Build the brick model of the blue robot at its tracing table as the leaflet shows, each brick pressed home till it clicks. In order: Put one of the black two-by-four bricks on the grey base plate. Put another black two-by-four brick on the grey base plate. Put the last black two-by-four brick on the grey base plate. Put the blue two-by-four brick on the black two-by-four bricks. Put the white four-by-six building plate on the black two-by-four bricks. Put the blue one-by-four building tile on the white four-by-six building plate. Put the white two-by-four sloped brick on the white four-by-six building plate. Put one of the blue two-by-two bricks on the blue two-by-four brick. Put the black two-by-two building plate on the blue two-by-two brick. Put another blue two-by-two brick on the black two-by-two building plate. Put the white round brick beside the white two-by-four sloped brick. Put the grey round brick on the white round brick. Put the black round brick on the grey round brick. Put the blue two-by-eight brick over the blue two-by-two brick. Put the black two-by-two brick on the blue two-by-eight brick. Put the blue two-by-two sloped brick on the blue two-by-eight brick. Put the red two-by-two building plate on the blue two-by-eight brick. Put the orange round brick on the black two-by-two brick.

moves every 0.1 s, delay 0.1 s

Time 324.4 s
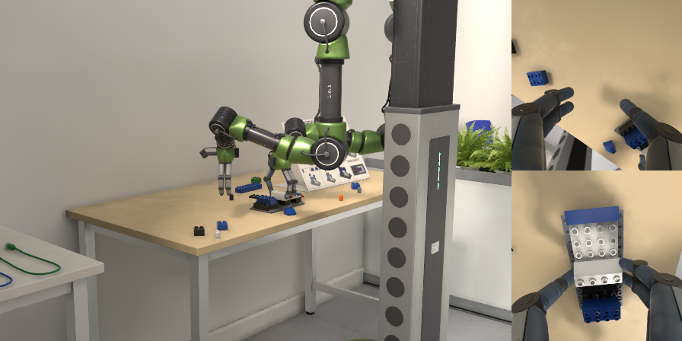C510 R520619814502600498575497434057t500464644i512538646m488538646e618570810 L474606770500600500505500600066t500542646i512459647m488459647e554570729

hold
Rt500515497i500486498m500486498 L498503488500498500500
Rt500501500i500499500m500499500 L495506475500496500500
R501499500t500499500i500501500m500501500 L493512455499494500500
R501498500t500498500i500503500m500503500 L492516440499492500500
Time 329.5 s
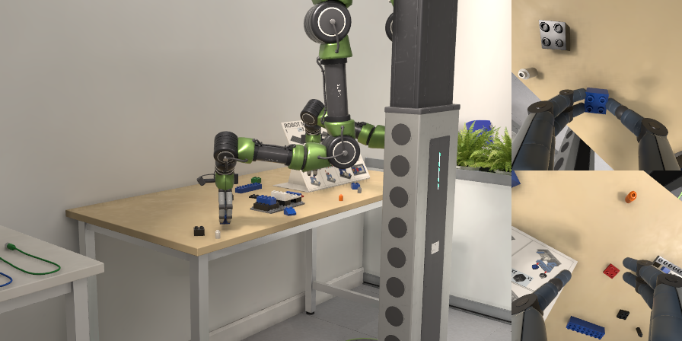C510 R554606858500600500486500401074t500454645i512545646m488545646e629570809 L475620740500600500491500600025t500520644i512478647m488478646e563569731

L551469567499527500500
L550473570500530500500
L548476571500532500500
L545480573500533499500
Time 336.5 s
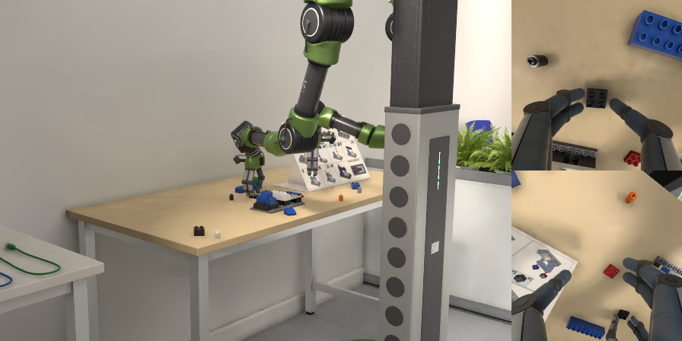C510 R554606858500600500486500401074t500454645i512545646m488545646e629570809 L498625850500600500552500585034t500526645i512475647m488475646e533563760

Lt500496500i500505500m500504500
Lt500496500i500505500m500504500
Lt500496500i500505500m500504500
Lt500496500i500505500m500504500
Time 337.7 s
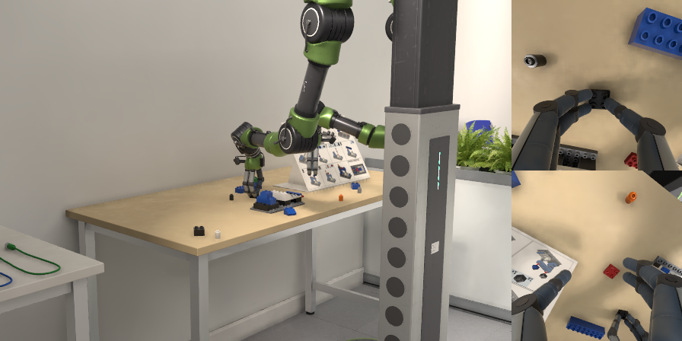C510 R554606858500600500486500401074t500454645i512545646m488545646e629570809 L498626849500600500552500585016t500519645i512486646m488486646e533563760

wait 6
Lt500499500i500502499m500499500
Lt500508501i500492500m500490501
Lt500518501i500481500m500481501
Lt500521501i500478500m500479500
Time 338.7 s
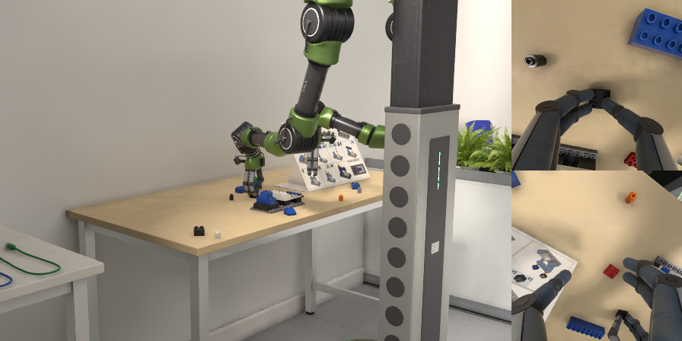C510 R554606858500600500486500401074t500454645i512545646m488545646e629570809 L498626850500600500552500585013t500516644i512486646m488485646e533563760

Lt500516500i500483500m500485500
Lt500508500
hold
hold
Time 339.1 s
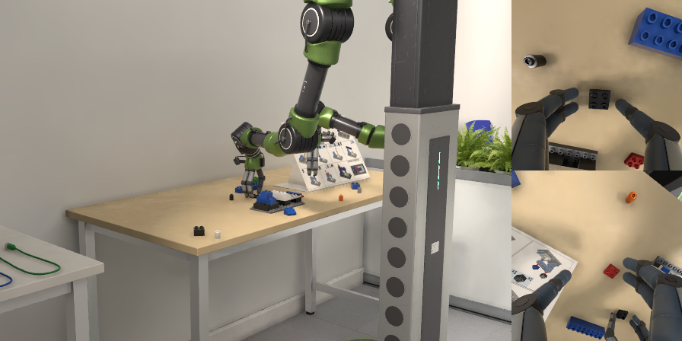C510 R554606858500600500486500401074t500454645i512545646m488545646e629570809 L498626850500600500552500585055t500537645i512465647m488465647e533563760

L501496500m500499500
L501489500
L501483500
L500479499
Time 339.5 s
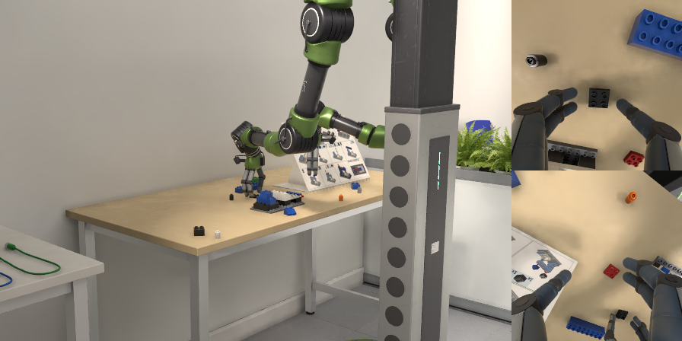C510 R554606858500600500486500401074t500454645i512545646m488545646e629570809 L498625850500600500552500585056t500537645i512464646m488465647e533563760

L500477499
L500476499
L500480499
hold
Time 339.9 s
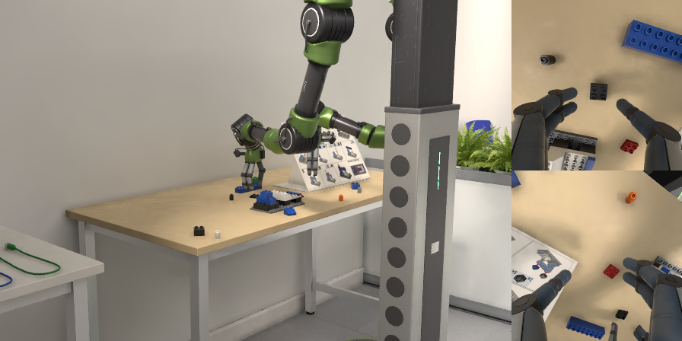C510 R554606858500600500486500401074t500454645i512545646m488545646e629570809 L498618850500600500552500585056t500537645i512464646m488464647e533563760

L501493499
hold
hold
hold
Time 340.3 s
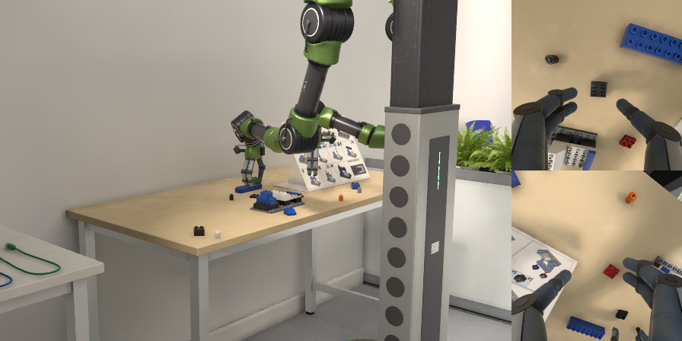C510 R554606858500600500486500401074t500454645i512545646m488545646e629570809 L498616850500600500552500585056t500537645i512464646m488464647e533563760

hold
L501506500t500495500i500505500m500505500
L501512501500499500500
L501519502t500495500i500505500m500505500
L501522502500498500500t500495500i500505500m500505500
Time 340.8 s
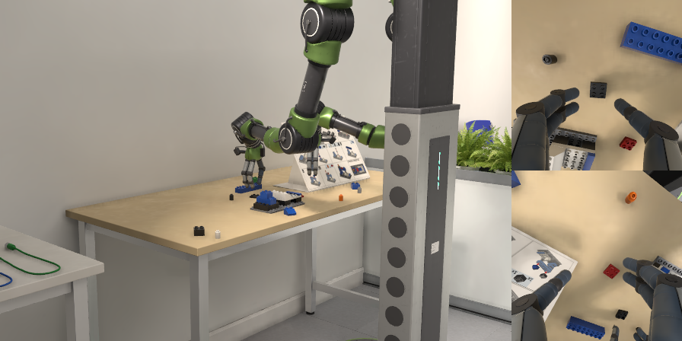C510 R554606858500600500486500401074t500454645i512545646m488545646e629570809 L498618850500600500552500586047t500533645i512468647m488468647e533563760

L501521501t500495500i500505500m500505500
L501519500t500495500i500505500m500505500
L501514500t500495500i500505500m500505500
L501509499t500495500i500505500m500505500
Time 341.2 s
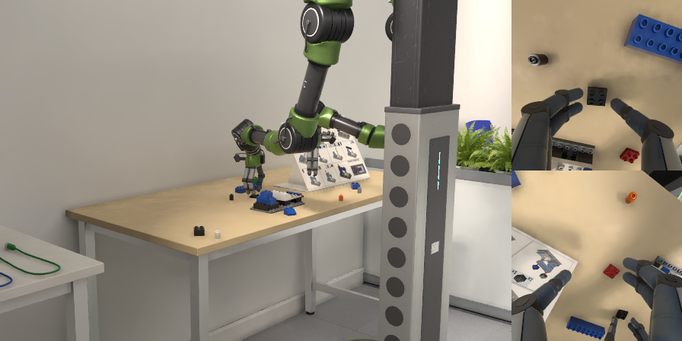C510 R554606858500600500486500401074t500454645i512545646m488545646e629570809 L498624850500600500550500586038t500528645i512473647m488473647e533563761

L501505500t500495500i500505500m500505500
Lt500495500i500505500m500505500
Lt500495500i500505500m500505500
Lt500495500i500505500m500505500
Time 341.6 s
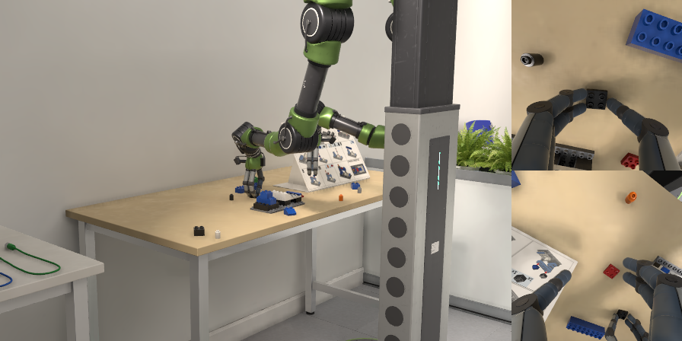C510 R554606858500600500486500401074t500454645i512545646m488545646e629570809 L498626851500600500550500586026t500522645i512479647m488479647e533563761

L500499499t500495500i500505500m500505500
Lt500495500i500505500m500505500
Lt500495500i500505500m500505500
Lt500501500i500505500m500502500
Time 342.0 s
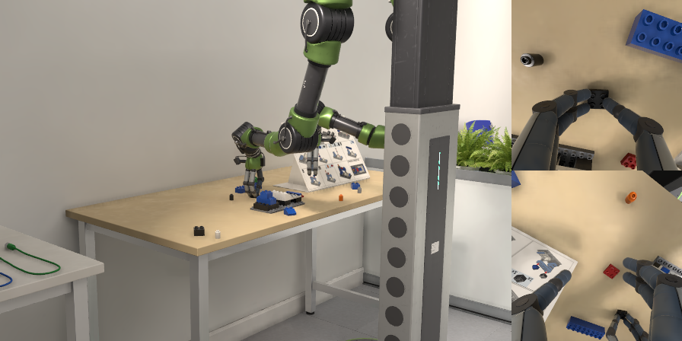C510 R554606858500600500486500401074t500454645i512545646m488545646e629570809 L498626851500600500550500586016t500517646i512484647m488484647e533563761

Lt500497499i500503499m500503499
Lt500494497i500504498m500504498
Lt500492497i500504498m500504498
Li500505498m500505498
Lt500492497i500506498m500506498
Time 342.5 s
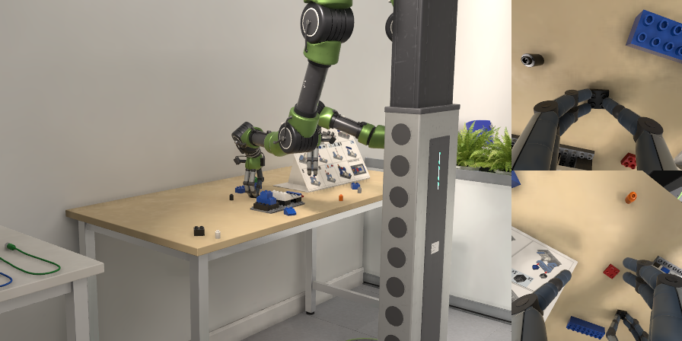C510 R554606858500600500486500401074t500454645i512545646m488545646e629570809 L498626851500600500550500586015t500517645i512484647m488485646e533563761

Lt500491497i500507498m500507498
Lt500490497
Lt500489496i500508497m500508497
hold
Lt500487495i500510496m500510497
hold
Lt500486494i500511496m500511496
hold
Lt500484493i500512495m500512495
L501498498
